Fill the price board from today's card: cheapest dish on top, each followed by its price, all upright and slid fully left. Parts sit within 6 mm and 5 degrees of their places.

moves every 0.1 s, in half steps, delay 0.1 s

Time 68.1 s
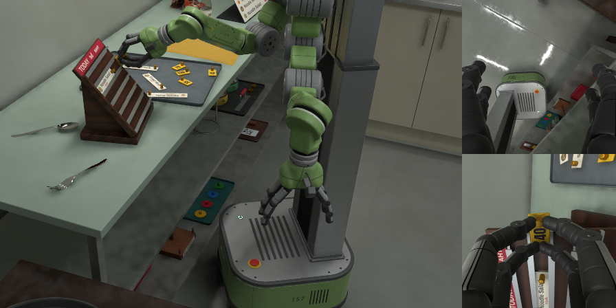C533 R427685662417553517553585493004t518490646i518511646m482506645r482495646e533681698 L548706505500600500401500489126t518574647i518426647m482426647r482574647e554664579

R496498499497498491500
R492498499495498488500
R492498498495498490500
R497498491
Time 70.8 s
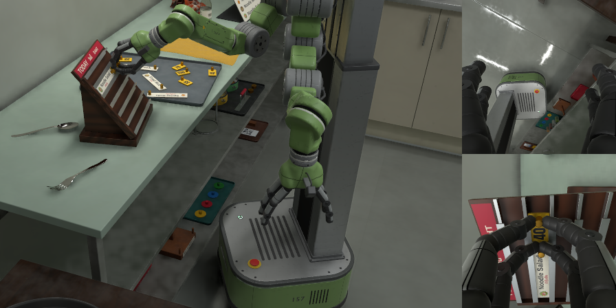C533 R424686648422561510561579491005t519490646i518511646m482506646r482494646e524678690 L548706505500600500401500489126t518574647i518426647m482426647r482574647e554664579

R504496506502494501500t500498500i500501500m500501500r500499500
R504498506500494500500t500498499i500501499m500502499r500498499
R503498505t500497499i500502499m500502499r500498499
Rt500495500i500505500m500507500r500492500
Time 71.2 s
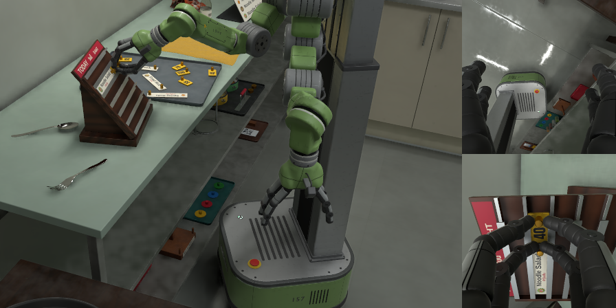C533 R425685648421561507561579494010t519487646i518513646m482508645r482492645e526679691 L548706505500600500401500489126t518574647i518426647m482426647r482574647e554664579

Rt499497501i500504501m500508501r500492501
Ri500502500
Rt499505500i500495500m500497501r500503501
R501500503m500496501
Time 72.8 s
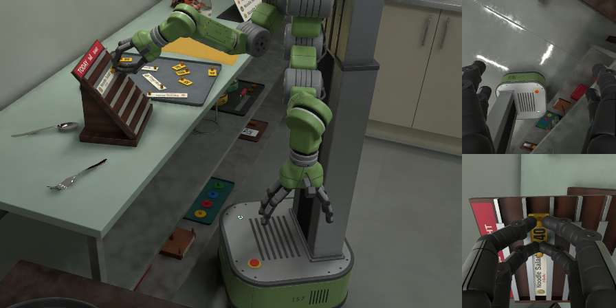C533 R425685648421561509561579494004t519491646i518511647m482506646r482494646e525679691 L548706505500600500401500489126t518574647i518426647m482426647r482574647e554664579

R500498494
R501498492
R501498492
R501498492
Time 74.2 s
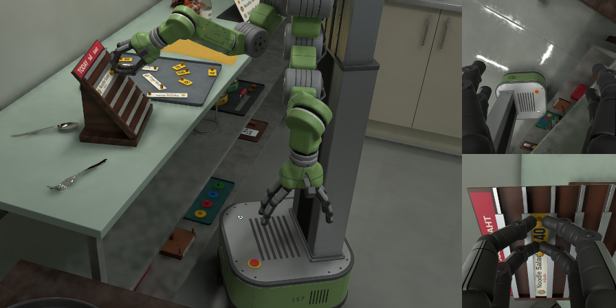C533 R424685645421561510561579494004t519490646i518511647m482506646r482494646e524678688 L548706505500600500401500489126t518574647i518426647m482426647r482574647e554664579

R504498501t500505498i500493497m500494497r500506497
Rt499500500i500499500m500499500r500501500
R504496501t500499500i500501500m500501500r500499500
R506496500t500499500i500502500m500502500r500498500
R508492501t500498500i500502500m500502500r500498500
R511490504t500498500i500502500m500503500r500497500
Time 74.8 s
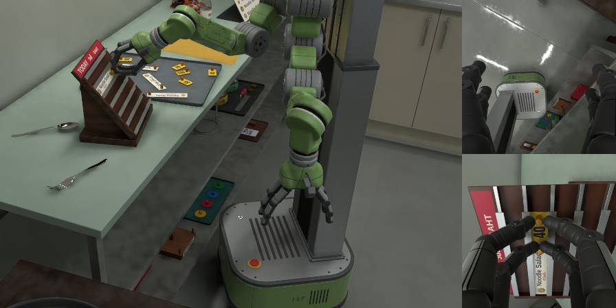C533 R425684644421561510561579494009t519488647i518513647m482508646r482492646e524678688 L548706505500600500401500489126t518574647i518426647m482426647r482574647e554664579

R514490515499500497500t500492499i500507499m500510500r500490500
R514490530497500495500t500490499i500509499m500513500r500487500
R518486556497498489500t500492500r500489501
R520486580497496482500
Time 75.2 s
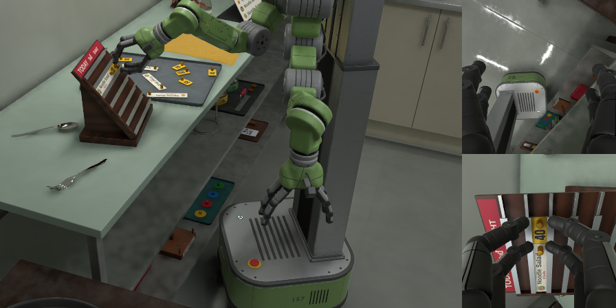C533 R428683649423563509563577494025t519479646i518520646m482518646r482482646e525678690 L548706505500600500401500489126t518574647i518426647m482426647r482574647e554664579

R513492597497496478500r500497500
R501502601498496474500m500502501
R483514599499496470500r500499500
R467526595500496468500
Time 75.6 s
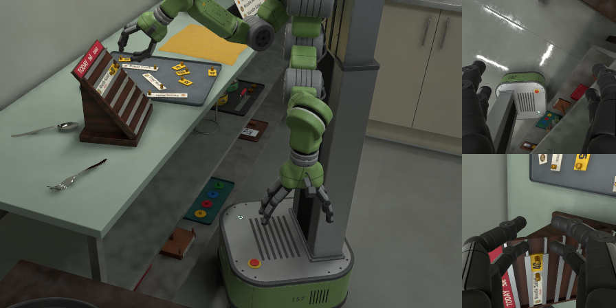C533 R430682669435576504576565495029t519477647i518523646m482522647r482478646e528676697 L548706505500600500401500489126t518574647i518426647m482426647r482574647e554664579

R455536588500496468500
R450540583502496469500
R445542579501496471500
R444546575501496471500
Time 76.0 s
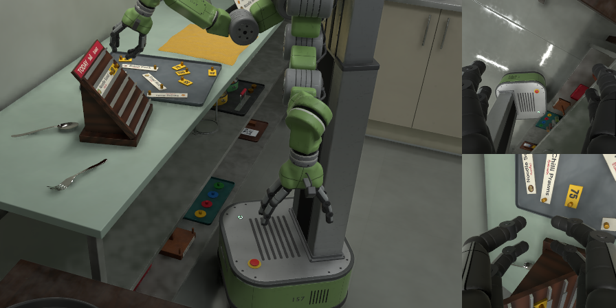C533 R420691688456590502590545498029t519477647i518523646m482523647r482478647e517671698 L548706505500600500401500489126t518574647i518426647m482426647r482574647e554664579

R443548574501496471500
R441546573500496473500
R441546573500494473500
R443548572500494473500
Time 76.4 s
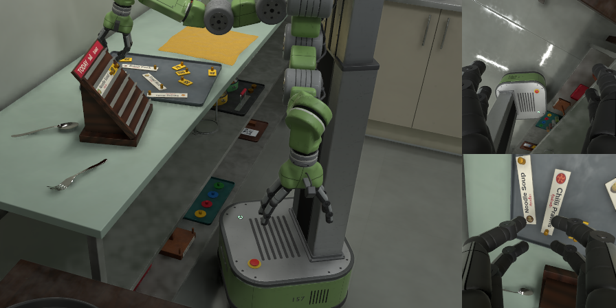C533 R407702704477597501597523501029t519477647i518523646m482523647r482478647e498665702 L548706505500600500401500489126t518574647i518426647m482426647r482574647e554664579

R446544571502496475500
R451538566501496477500
R466526548501496484500
R480516529501498490500
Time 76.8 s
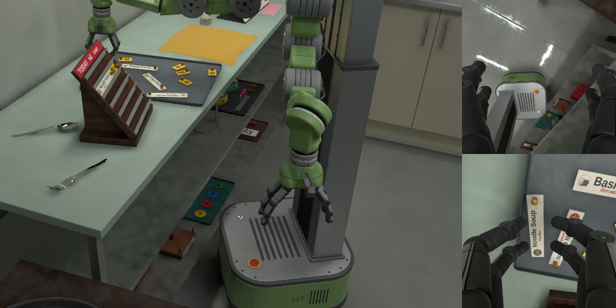C533 R397711718497600500600503505029t519477647i518523646m482523647r482478647e477654709 L548706505500600500401500489126t518574647i518426647m482426647r482574647e554664579

R492508512
hold
hold
hold
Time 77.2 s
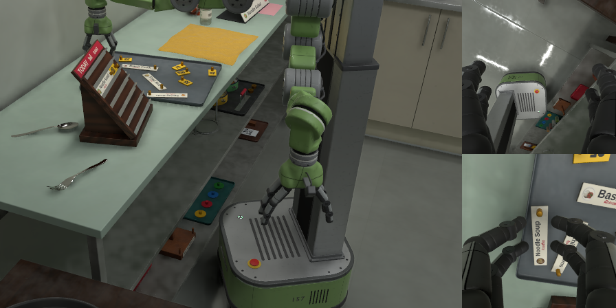C533 R395713721500600500600500505029t519477647i518523646m482523647r482478647e472650711 L548706505500600500401500489126t518574647i518426647m482426647r482574647e554664579

hold
hold
R500500500
hold
hold
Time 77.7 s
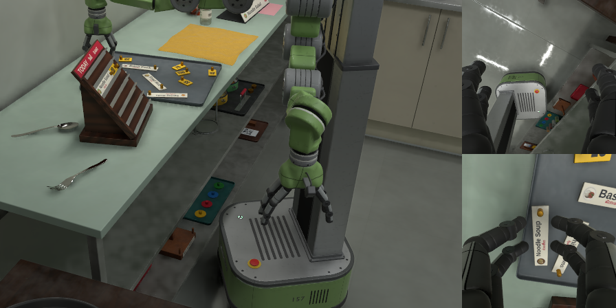C533 R395713721499600500600501505029t519477647i518523646m482523647r482478647e472650711 L548706505500600500401500489126t518574647i518426647m482426647r482574647e554664579

hold
R502510501t500505500i500496501m500494500r500505500
R502524501498500499500
R504532501t500505500i500495500m500494500r500505500
R504532501t500505500i500494500m500494500r500505500
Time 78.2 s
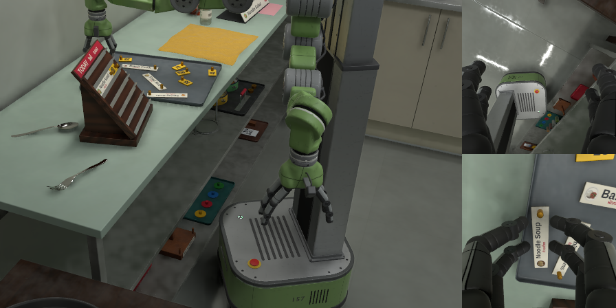C533 R395716720500600500600500505023t519481647i518521647m482519647r482481647e471651711 L548706505500600500401500489126t518574647i518426647m482426647r482574647e554664579

R502524501t500505500i500494500m500494500r500505500
R502516501t500505500i500494500m500494500r500505500
R502508501t500505500i500494500m500494500r500505500
Rt500505500i500494500m500494500r500505500
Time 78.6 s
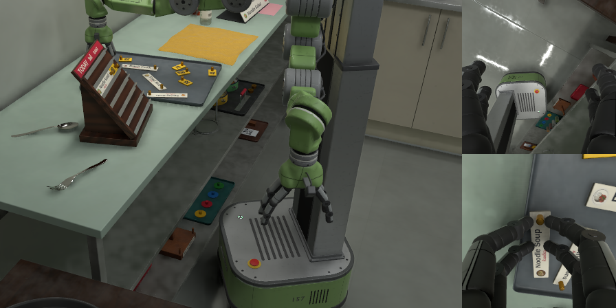C533 R395722721500600499600500505009t519488647i518513647m482512647r482487647e471653711 L548706505500600500401500489126t518574647i518426647m482426647r482574647e554664579

Rt500501500i500499500m500494500r500506500
Ri500499499r500506500
Rt500503499i500496498m500498499r500501499
Rt500507498i500490497m500493497r500505497
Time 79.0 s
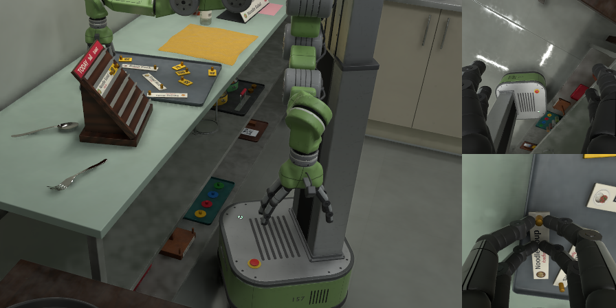C533 R395722721500600499600500505008t519489647i518513648m482506648r482492647e471653711 L548706505500600500401500489126t518574647i518426647m482426647r482574647e554664579

Rt500510496i500486495m500488494r500510495
Rt500511495i500483493m500486493r500513494
hold
Rm500488494
hold
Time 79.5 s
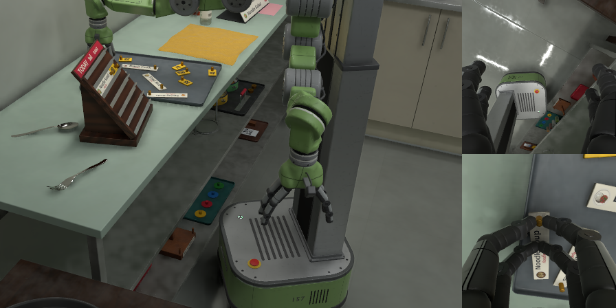C533 R395722721500600499600500505005t519490647i518511647m482504646r482493646e471653711 L548706505500600500401500489126t518574647i518426647m482426647r482574647e554664579

hold
hold
hold
R504498501
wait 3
R502488501t500516492i500476488m500480488r500520489
R502476501t500523487i500467480m500471481r500528482
